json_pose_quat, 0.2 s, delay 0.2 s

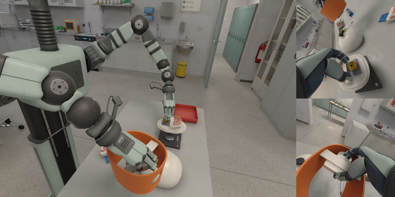R 543 -163 1101, 9 42 -91, 98 -20 0, 54, tips 13 6 104, 20 74 105, 5 71 105, -8 37 47. L 499 222 993, 1 1 -100, -45 89 0, 37, tips 12 -15 104, 20 -64 105, 5 -64 105, -8 -34 55. Base. Camera 665 -438 1448, -33 82 -47, 92 40 4
{"right": {"position": [0.543, -0.163, 1.101], "rotation": [0.137, -0.755, -0.619, -0.169], "gripper": 0.054, "thumb": [0.013, 0.006, 0.104], "index": [0.020, 0.074, 0.105], "middle": [0.005, 0.071, 0.105], "ring": [-0.008, 0.037, 0.047]}, "left": {"position": [0.499, 0.222, 0.993], "rotation": [0.004, -0.233, 0.972, 0.003], "gripper": 0.037, "thumb": [0.012, -0.015, 0.104], "index": [0.020, -0.064, 0.105], "middle": [0.005, -0.064, 0.105], "ring": [-0.008, -0.034, 0.055]}, "base": [0.000, 0.000, 0.000]}

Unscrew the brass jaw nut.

{"right": {"rotation": [0.138, -0.755, -0.618, -0.169], "gripper": 0.039, "thumb": [0.014, 0.034, 0.100], "index": [0.018, 0.059, 0.104], "middle": [0.005, 0.058, 0.102]}, "left": {"position": [0.501, 0.223, 0.985], "rotation": [0.005, 0.093, 0.996, 0.001], "index": [0.020, -0.063, 0.105], "middle": [0.005, -0.065, 0.105]}}
